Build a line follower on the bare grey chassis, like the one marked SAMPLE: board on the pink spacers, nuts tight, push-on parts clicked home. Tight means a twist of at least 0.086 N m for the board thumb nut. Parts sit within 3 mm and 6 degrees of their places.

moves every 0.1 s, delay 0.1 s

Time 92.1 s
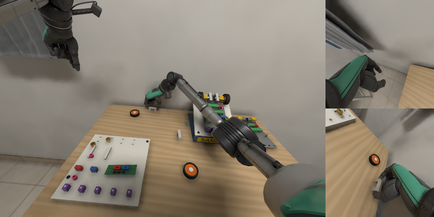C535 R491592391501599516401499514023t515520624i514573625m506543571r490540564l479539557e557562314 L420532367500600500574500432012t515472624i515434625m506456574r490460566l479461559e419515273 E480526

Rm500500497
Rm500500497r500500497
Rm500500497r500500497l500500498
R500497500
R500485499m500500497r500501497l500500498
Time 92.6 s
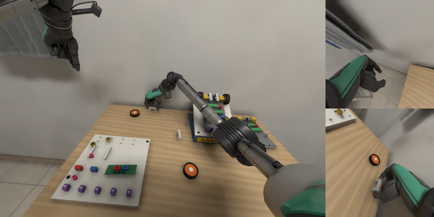C535 R491592391501599516401499514023t515520624i514572625m506543567r490540560l479540554e557562314 L420532367500600500574500432012t515472624i515434625m506456574r490460566l479461559e419515273 E480526

R502470498
R509457492500502500500e514487503
R517454484500505500500m500501499r500501499l500501499
R526459475500509500500
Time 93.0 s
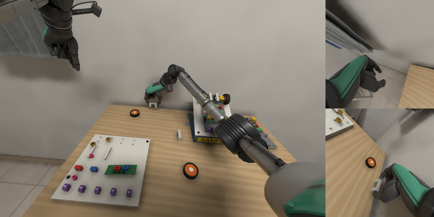C535 R493582390502599516401499515023t515520624i514572625m506543564r490541557l479540552e560559315 L420532367500600500574500432012t515472624i515434625m506456574r490460566l479461559e419515273 E480526

R532467468499512500500
R535471465499513500500m500501499r499501499l500501499
R536473464499512500500
R536473464498512500500
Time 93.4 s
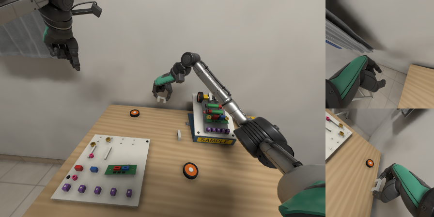C535 R505567378504599517405499530024t515520624i514572625m506544563r490542556l478541551e576559311 L420532367500600500574500432012t515472624i515434625m506456574r490460566l479461559e419515273 E480526

R536473464498513500500
R536473464499513500500
R537473464499512500500
R537473464498512500500
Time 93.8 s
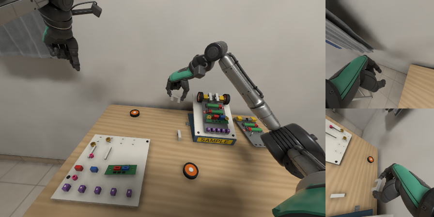C535 R520556363506599515412498547024t515520624i514572625m506545563r490543556l478542551e592557304 L420532367500600500574500432012t515472624i515434625m506456574r490460566l479461559e419515273 E480526

R538474466498513500500
R542477468498514500500t501529492
R545480471498515500500
R546486478499515500500e526490468
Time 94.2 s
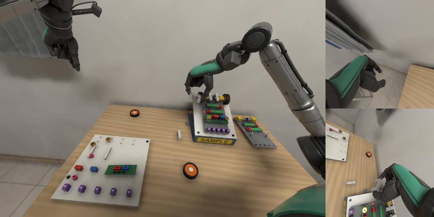C535 R534546350508599514420498561024t515520624i514572625m506545563r490543556l478542551e607550293 L420532367500600500574500432012t515472624i515434625m506456574r490460566l479461559e419515273 E480526

R547491484499515499500e511512479
R550499493499516500500e502526485
R554506501499517500500e503524482
R555513508498517499500e507517477
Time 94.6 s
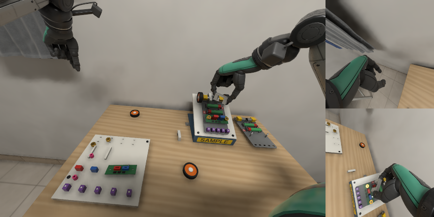C535 R553541342510599511436498576024t514520624i514572625m506545563r490543556l478542551e613554283 L420532367500600500574500432012t515472624i515434625m506456574r490460566l479461559e419515273 E480526

R554518514499516499500e505514479
R550522519499515499500
R547525524499514499500
R545527526500513499500
